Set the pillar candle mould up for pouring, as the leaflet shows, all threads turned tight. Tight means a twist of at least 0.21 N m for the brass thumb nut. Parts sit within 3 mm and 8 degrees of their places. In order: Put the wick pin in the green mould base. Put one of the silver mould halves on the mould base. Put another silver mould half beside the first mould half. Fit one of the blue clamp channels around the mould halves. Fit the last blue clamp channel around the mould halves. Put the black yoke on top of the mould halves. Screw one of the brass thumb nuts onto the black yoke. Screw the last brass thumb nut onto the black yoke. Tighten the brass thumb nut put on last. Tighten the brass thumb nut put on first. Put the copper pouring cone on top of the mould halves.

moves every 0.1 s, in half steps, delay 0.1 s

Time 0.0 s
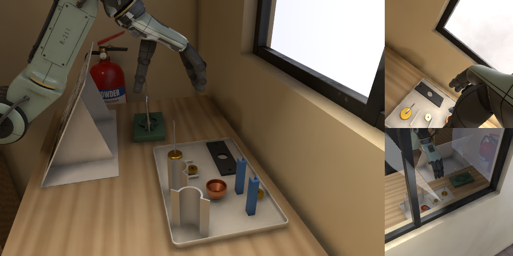C530 R488559409500600500597500524115t519487648i527625649m505626650r484626645e404567385

hold
Rm500498500
Ri497500500m500477498r500488501
Ri495500500m501448482r500451492
Ri493500499m502436455r502430465
Rm502455450r503441438
Rm502481465r503474446
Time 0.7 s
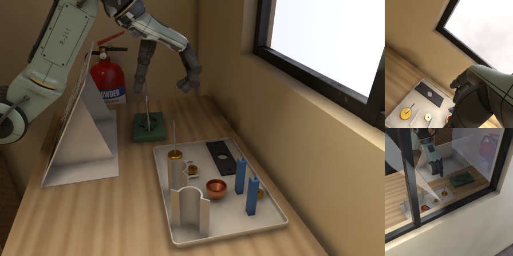C530 R487559409500600500597500524086t519487647i521622649m506562618r484562623e404567385

Rm501496487r501495471
Rm500498492r500500491
Rm500500494
R500496500m500500496
R500488500e500488500
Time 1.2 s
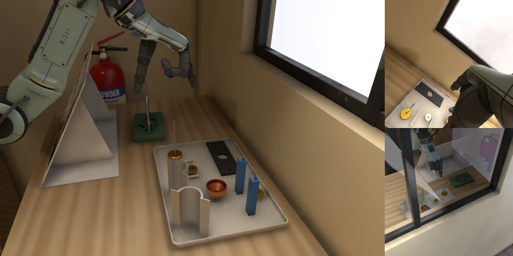C530 R487559409500600500597500524081t520487647i520621650m508553590r487548580e405566385

R500476500e498474499
R500464500e498464499
R498456499e502458501
R500446500e506452502
R500448500e506452502
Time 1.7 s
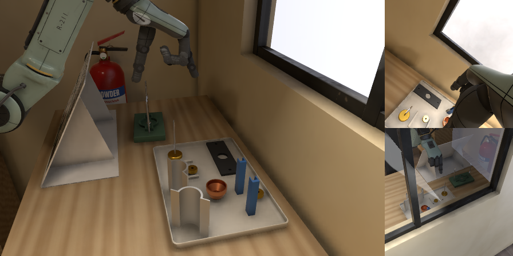C530 R487549409500600500597500524081t520487647i520621650m508553590r487548580e405556385

R500456500e502458501
R500464500e498462499
R500462500e498462499
R500460500e500460500
R500458500e500460500
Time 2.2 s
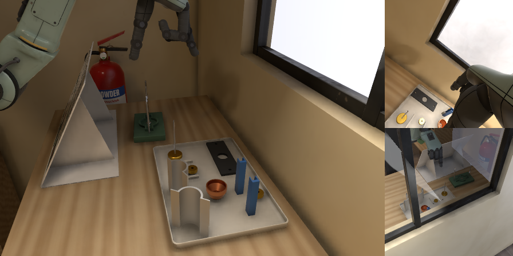C530 R487537409500600500597500524081t520487647i520621650m508553590r487548580e405545385

R500460500e500460500
R500460500e500460500
R500462500e500460500
R500462500e500460500
R500460500e500460500
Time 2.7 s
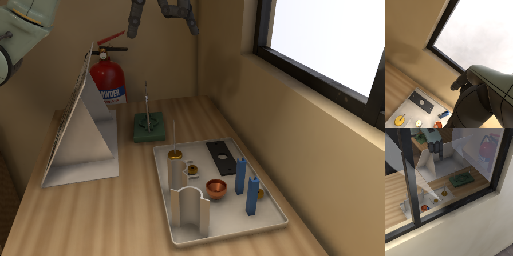C530 R487526409500600500597500524081t520487647i520621650m508553590r487548580e405533385

R500458500e500460500
R500462500e498462499
R500470500e494466498
R500482500e494476498
hold
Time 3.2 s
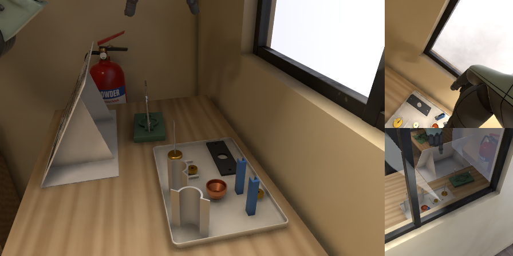C530 R488516409500600500597500524081t520487647i520621650m508553590r487548580e405524385

hold
hold
hold
hold
R498498499 B501500500
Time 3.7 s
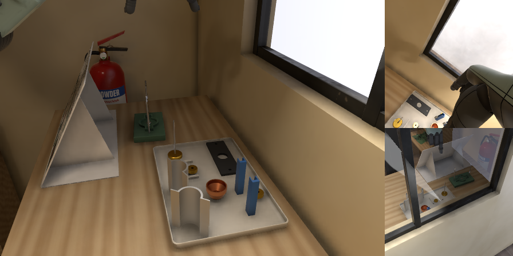C530 R488516409500600500597500524081t520487647i520621650m508553590r487548580e404524385

B508500500
B516500500
B518500500
B511500500
hold
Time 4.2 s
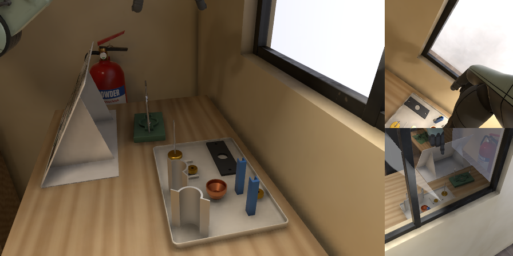C530 R494516410500600500597500524081t520487647i520621650m508553590r487548580e411524386

hold
R485542508501470498500t500501500i499500500
R491598522500440500500t500504501i500496500
R498622527499432502500t500507501i500493500
R498620527502432501500t500510501i500491500
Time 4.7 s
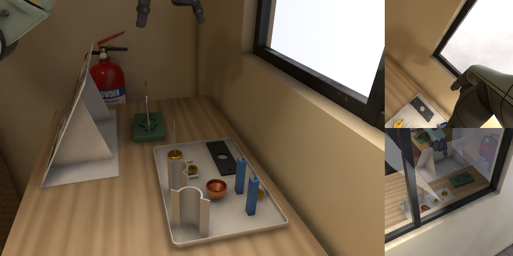C530 R492530413500600499586501551076t520489648i519617650m508553590r487548580e405530382

R490616526502432499500t500511501i500491500
R486610525502432499500t500510500i500490500
R489610524502432499500t500510500i500490500
R493610523502436499500t500510500i500490500
R495600522502442501500t500510500i500489500
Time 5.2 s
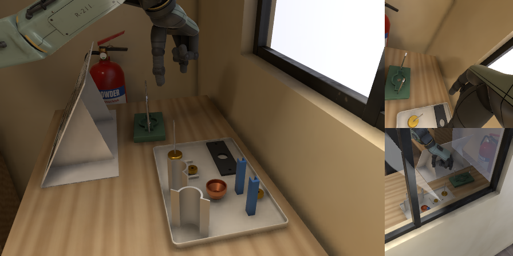C530 R490561420500600499537501593052t520506649i520602650m508553590r487548580e403531380

R495586517502448501500t500510500i500489500
R495566511502462499500t500509500i500489500
R496540505501482498500t500509500i501489500
R498520501t500510500i501489500
Rt500510500i501489500
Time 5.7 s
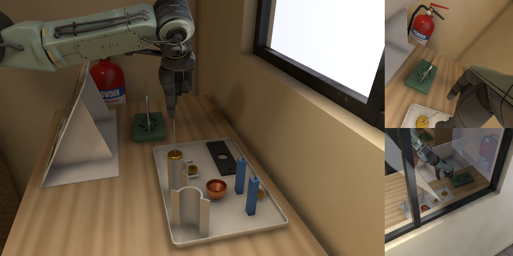C530 R489580424500600500503500600029t520521649i520584650m508553590r487548580e408527381

Rt500511500i500494500
Rt500511500i500496500
Rt500503499i500495499
Rt501512497i502485496m500500497r500501497
R500504500t500502500i500501500m500499500r500501500
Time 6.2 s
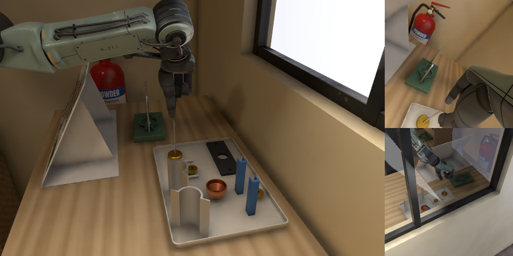C530 R489580424500600500504500600010t520534649i521573650m508553590r487548579e408527381

R502514501t500504499i500499499m500499500
R502520501t499498501i499508502m500500502r500499502
R502522501
R502526501
R500528500
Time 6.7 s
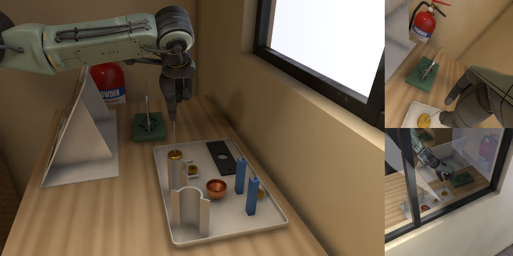C530 R489585424500600500504500600007t520537648i521574650m508552590r487548580e408527381

R500530500
R500532500
R500528500
R500518500
R500510500
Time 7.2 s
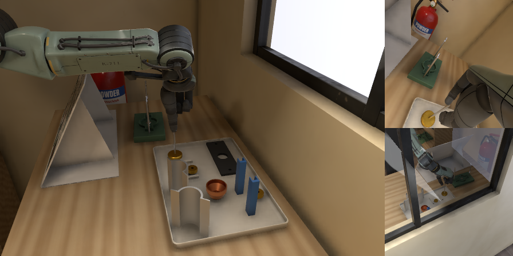C530 R489593424500600500504500600007t519537649i521575650m508552590r487548580e409526381

hold
hold
hold
Rt500502500i500499500
Rt500505500i500495500
Rt500505500
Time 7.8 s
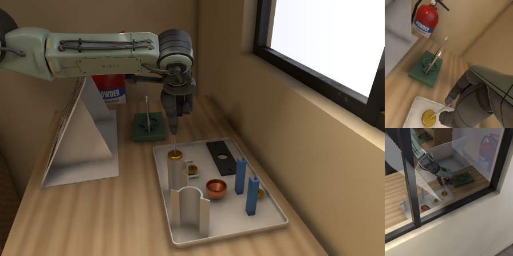C530 R489594424500600500504500600005t519539649i521573650m508552590r487548580e409526381

Rt500505500i501495500
Rt500504500i501495500
Rt500504500i501495500
Rt500504500i500495500
Rt500504500i500499500
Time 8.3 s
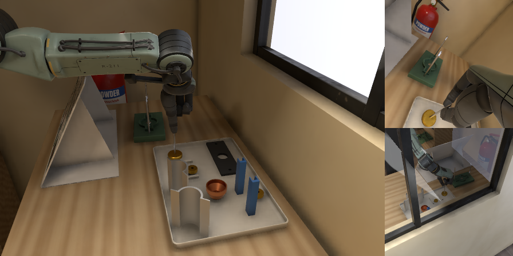C530 R489594424500600500504500600000t520545649i522567651m508552590r487548580e409526381

Rt500503499i500496499m500500499r500500499
Rt500505498i501493497m500499496r500500497
Ri501492497r500500496
Rt501507498i502492498m500500496r500500496
Ri501493498m500500496r500500496
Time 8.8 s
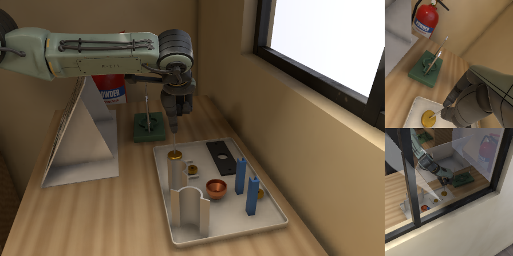C530 R489594424500600500504500600000t519546649i522565650m508552586r487548576e409526381

Rm500500496r500500497
Rm500500496r500501497
hold
Rm500500497r500501497
hold
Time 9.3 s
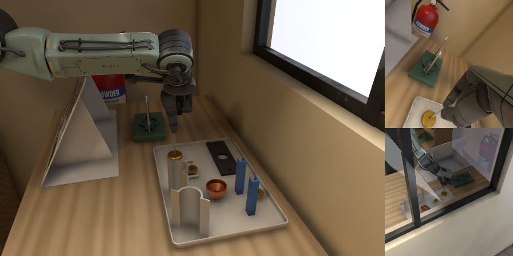C530 R489594424500600500504500600000t519546649i522565650m508552580r487549571e409526381

R499500502m500501498r500501498
hold
hold
hold
R500494500
R500488500
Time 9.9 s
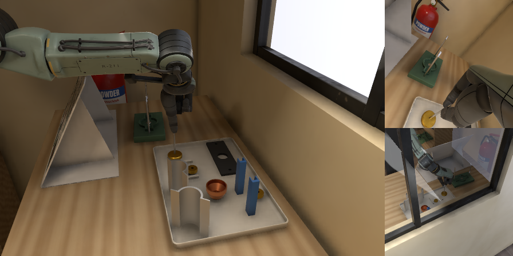C530 R489594424500600500504500600000t519546649i522565650m508553578r486550569e409526381

R500480500
R501472502
R502462520500492500500
R502456542500484500500
R502466568500482500500
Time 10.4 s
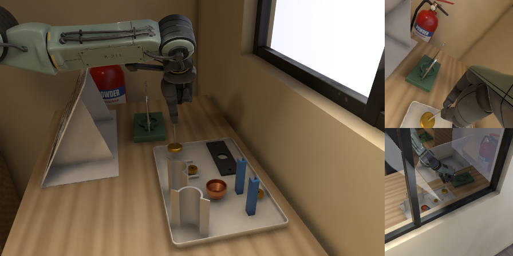C530 R490585429501600500498500600000t519546649i522565650m508553578r486550569e411524384

R501478586500482500500
R488484595500480500500
R474484592500478500500
R455484580502480501500
R435486568502480501500
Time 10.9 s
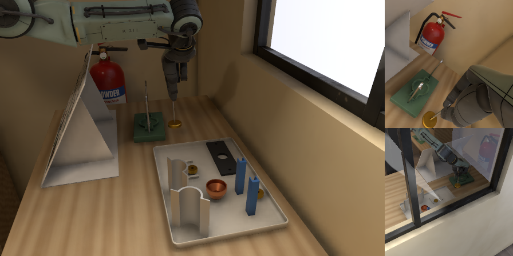C530 R485580453500600500478500598000t519546649i522565650m508553578r486550569e415516397

R423488554500480500500
R422494543500480500500
R435512535502482501500
R453528525501484502500
R476528511499490502500
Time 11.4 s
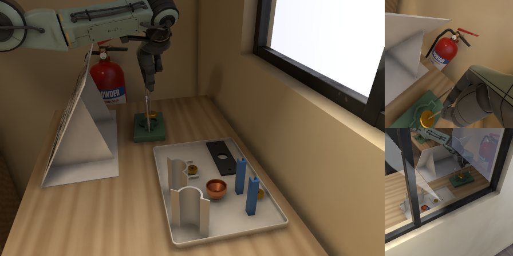C530 R466582465501600500461500592000t519546649i522565650m508553578r486550569e405524402

R493522502
R500510500
hold
hold
R501500498
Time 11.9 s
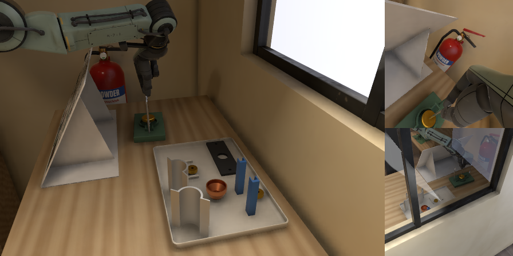C530 R465585466500600500460500592000t519546649i522565650m508553578r486550569e405524402

hold
hold
R498502506
R495506509
R496506507
